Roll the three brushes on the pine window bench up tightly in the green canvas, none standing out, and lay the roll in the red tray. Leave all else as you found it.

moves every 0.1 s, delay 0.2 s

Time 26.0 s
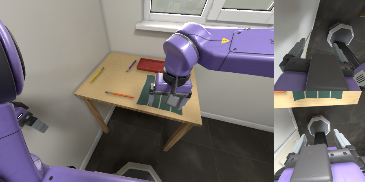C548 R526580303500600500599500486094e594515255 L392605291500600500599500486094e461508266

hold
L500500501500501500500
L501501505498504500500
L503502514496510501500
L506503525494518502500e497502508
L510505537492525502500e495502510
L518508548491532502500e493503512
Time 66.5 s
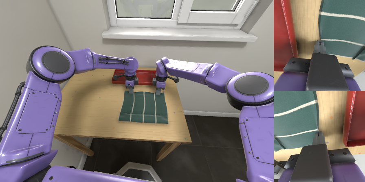C548 R536633361500600496509504599002e577552295 L491633364500600497491497400002e442541309

R499470485 L499468487
R498462479e510471485 L498461480499500501500
R498456472e511467481 L498456472e485472481
R497452467498500500500 L497453467498500501500e482470476
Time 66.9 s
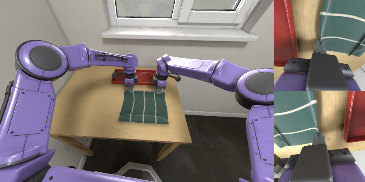C549 R535624356500600497509503600002e580545291 L490624360500600497491497400002e440534304

R497451461 L496452461497500500500
R496452456497500500500 L496452457496500500500
R497455452496500500500 L496455452496500500500
R496458449495500500500 L496459449496500501500
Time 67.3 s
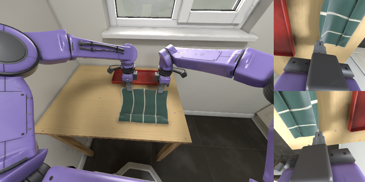C548 R534606341499600495509505599002e585533282 L489605345500600494491494401002e433523295

R495465445495500500500 L495466445495500501500
R495472442494499500500 L495473442494500501500
R495483438494500500500 L495483438494500501500
R495493436494500501500 L495494436494500501500e476493477
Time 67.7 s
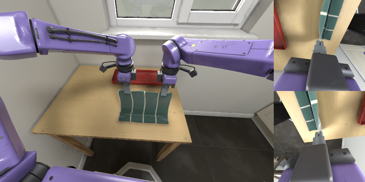C548 R532595325499600491509509599002e591525271 L488595328500600490491490401002e426514283

R495506436495500501500 L494507436494500501500e469504490
R495516439495500500500 L494517439495500501500e465515503
R495525445495500500500 L495525446495500501500e471517510
R495531451494500500500 L495531453495500500500
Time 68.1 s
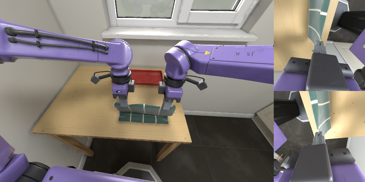C548 R531595303498599485509515599002e598523264 L486595306499599485492485402002e416514277

R497536458494500501500 L497536459494500500500
R498540465494500501500 L498539465494500500500
R498540472495500501500 L498540472495500500500
R498539479495500501500 L498539479495500500500
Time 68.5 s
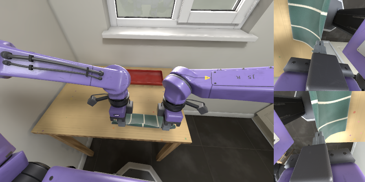C548 R529609286498598478509522597002e602526264 L484609290498598478492478403002e413517281

R498538484495500501500 L498538485495500500500
R499537488495500500500 L499537488495500500500e512512523
R500534490496500500500 L499534490496500500500e512513522
R500529492496500500500 L499529492497500500500e511512518
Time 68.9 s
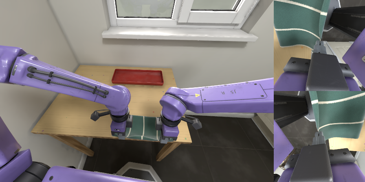C548 R528621281498596473509527596002e601531270 L484621285498596473492473404002e417520287

R499519495 L499519495498500500500
R500509498499500501514 L500509498499500500514
hold
R500500500
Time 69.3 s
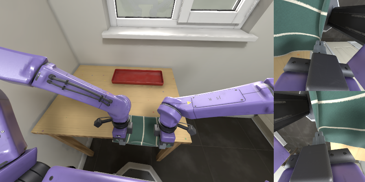C549 R528629278497595470508531595016e599534274 L484629282497595469492469405016e420524292

hold
hold
hold
R500491504502500499500 L501491504502500500500
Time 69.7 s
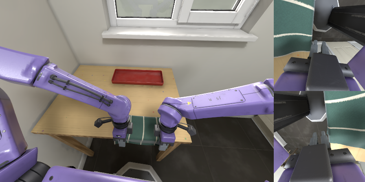C549 R528629279497595470508530595016e599534274 L484629282497595470492469405016e420524292

R499483511504500499504 L503483511504500500504
R496482524509500499500 L508482523509500499500
R492488536513500499500 L514487534513500499500
R488495547517500499500e480487502 L519494544517500499500
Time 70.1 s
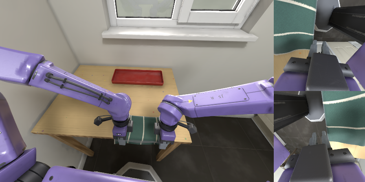C548 R528624284498597476509524597020e599532273 L485624288498597476492476403020e419522290

R487498551518500499500 L521498548517500499500
R489500545515500499500 L519500542515500498500
R491500535512500499500 L515500532512500498500
R495500520 L509500519508500499500
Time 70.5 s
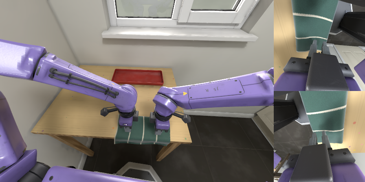C549 R524623299499600493509507599020e592528274 L491623301499600493491493401020e426518288

R497500509504500500500 L504500509
hold
hold
hold
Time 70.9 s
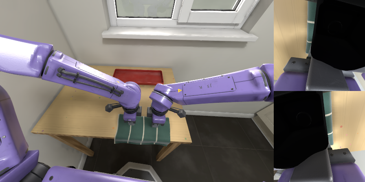C548 R522623304500600500509500600020e590527275 L494623306500600500491500400020e429517288

hold
hold
hold
hold
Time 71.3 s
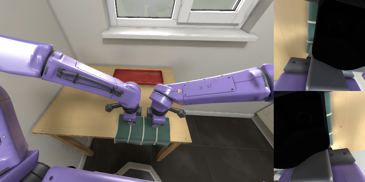C548 R522623304500600500509500600020e590527275 L494623306500600500491500400020e429517288

hold
hold
hold
R500509498 L500509498e502504506
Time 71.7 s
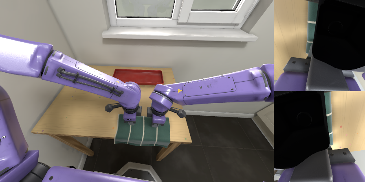C548 R522623304500600500509500600020e590527275 L494623306500600500491500400020e429517288

R500518498 L500518498
R501520508 L500520508
R502515521 L501515521
R503507532 L503507532
R503503537 L503503537
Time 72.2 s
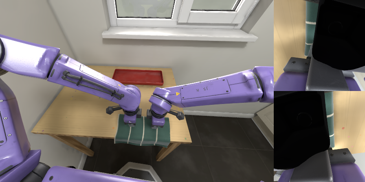C548 R523629305500600500509500600020e588530278 L494628308500600500491500400020e432520292

R503502539 L503501540
R504502541 L503501541
R504501541 L504500541e501516514
R504499538 L503498538
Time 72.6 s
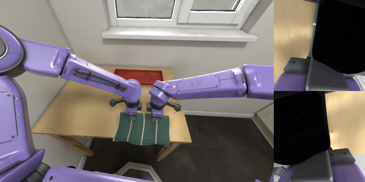C548 R524629318500600500509500600020e587533282 L495629321500600500491500400020e433525297

R503490524 L502489524
R501483506 L500481506
R498482481 L499482480
R497489461 L497489461
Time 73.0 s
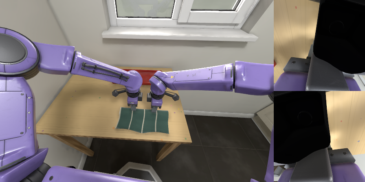C549 R525627328500600499509501600020e585535282 L496627331500600499491499400020e432527298

R497496457 L496496457
R497499465 L497499465e494489488
R498500480 L498500479
R499500491
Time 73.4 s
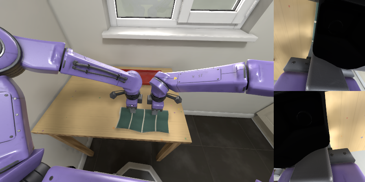C548 R524624318500600501509499600020e588530279 L495624321500600501491501400020e430522293

hold
hold
hold
R500509501 L500509501
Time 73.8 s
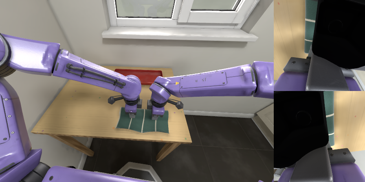C548 R523624314500600500509500600020e589530278 L494624316500600500491500400020e429521292

R500517504e493505508 L501517504
R501519514 L501519515
R502513526 L502513526
R503506534 L502506534
R503503537 L503502537
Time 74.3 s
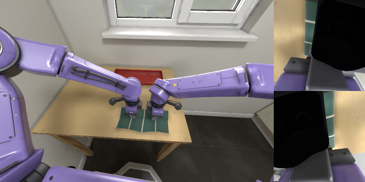C548 R524629318500600500509500600020e587533281 L495629321500600500491500400020e432524296

R504503539 L503501539
R504502540 L504501540
R504502540 L504500541e505518514
R504499537 L504497537
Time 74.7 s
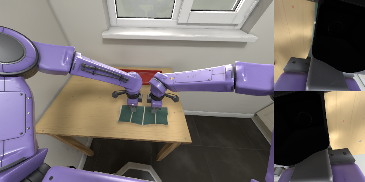C548 R525629332500600500509500600020e584537285 L496630334500600500491500400020e434529301

R502491523 L502489523
R501483505 L500482504
R498483479 L498482479
R497488461 L497489460
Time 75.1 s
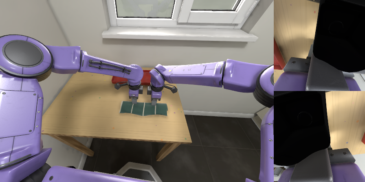C549 R526628340500600499509501600020e581538286 L497628343500600499491499400020e435532302

R496495457 L497496457
R497498465 L497499465
R499500479 L498500480
L499501491
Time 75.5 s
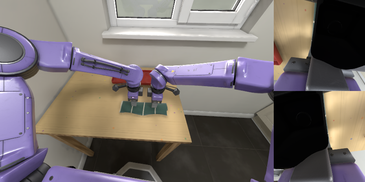C548 R525624329500600501509499600020e586533282 L496624332500600501491501400020e432526298

hold
hold
hold
R500509503 L500508502e500507506
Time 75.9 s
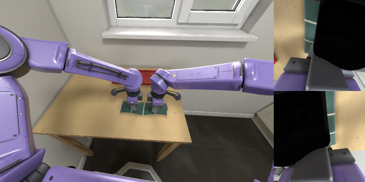C549 R525624325500600500509500600020e586533281 L496624328500600500491500400020e432525296

R500517507 L500516507
R501519516 L501518517
R502514526 L502513527
R503506534 L503507534
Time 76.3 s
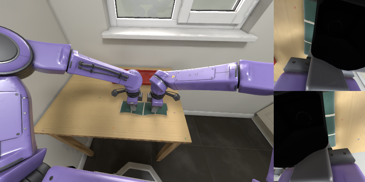C548 R525628328500600500509500600020e585535284 L496628330500600500491500400020e432528299

R503503537 L503503537
R504503539 L503502539
R504503541 L503502540
R504502541 L504501541
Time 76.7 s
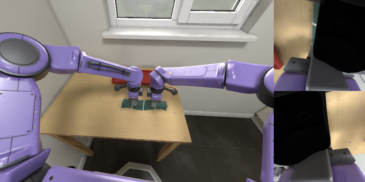C548 R526629342500600500509500600020e582540288 L497629345500600500491500400020e435533304

R504499537 L504498537
R503491523 L503490523e504509505
R501483505e496491496 L501483505
R498483481 L498482480
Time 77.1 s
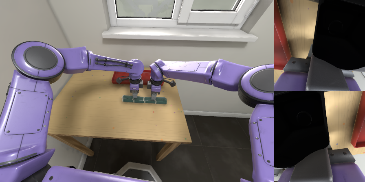C549 R527628352500600499509501600020e577545291 L498628355500600499491499400020e439539307

R496488461 L497488461
R496495457 L496495457
R497498464 L497499465
R499500479 L498500479
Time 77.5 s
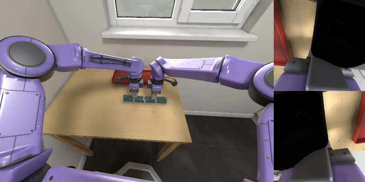C548 R526623343500600501509499600020e581538287 L497624346500600500491501400020e435532303

hold
hold
hold
hold
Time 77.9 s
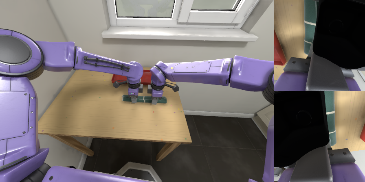C548 R526623337500600500509500600020e582536285 L497623340500600500491500400020e433529301

R500509503 L501509503
R500517508 L501517508
R501518517 L501518517
R502514526 L502513527
R503507534 L503507534
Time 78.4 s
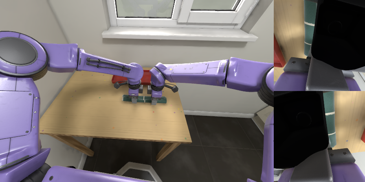C548 R526628340500600500509500600020e581539287 L497628343500600500491500400020e435532303

R504503537 L503503537e509521514
R504504539 L503502539
R504503541 L503502541
R504503541 L504501541
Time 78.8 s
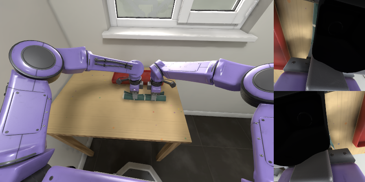C548 R527629353500600500509500600020e576545292 L498629355500600500491500400020e439539308

R504499538 L504499538
R503491524 L502490524
R501483506 L501482505
R498483481 L499481480
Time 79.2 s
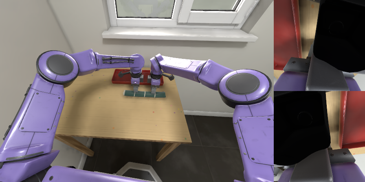C549 R528628365500600499509501600020e569551295 L499628368500600499491499400020e444546310

R497488461 L497488461e480474488
R496495457 L496495457
R497498464 L497499464
R498500479 L498500479
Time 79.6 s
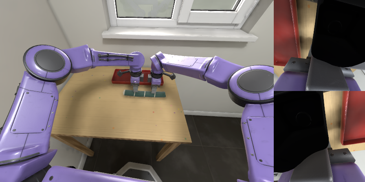C548 R527624354500600501509499600020e575544292 L498624357500600501491501400020e439539307

L499501490
hold
R500500499
hold
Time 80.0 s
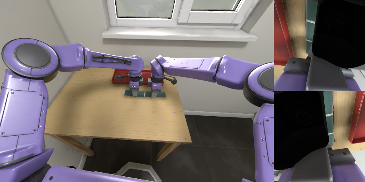C549 R527624350500600500509500600020e578541289 L498624353500600500491500400020e437536305

R500502499 L500501500
R500509500 L500509500
R500518502 L500517502
R501518513 L501518513
R502512525 L502512525
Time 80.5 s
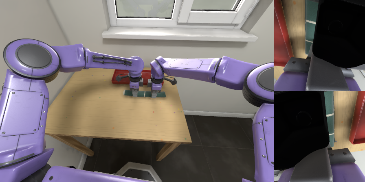C548 R527627350500600500509500600020e578542290 L498627353500600500491500400020e437537306

R503504534 L502504534
R503499535 L503498535
R503491527 L502490527
R504483515 L503483516500500500538
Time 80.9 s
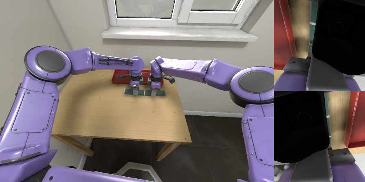C548 R528628362500600500509500600020e573549294 L499629364500600500491500400020e442543309

R510480499 L510483505
R520480485e520478488 L518488498
R533481474 L527494495
R543480468 L530497496
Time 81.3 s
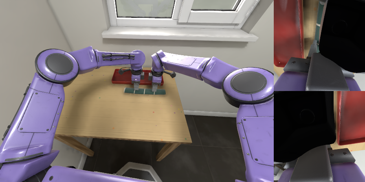C548 R531623362500600500509500600020e574546293 L502624366500600500491500400020e446544309

R547478463 L529498496e519507500
R547478462 L525498496
R539481467 L515499497
R530485475 L507499499
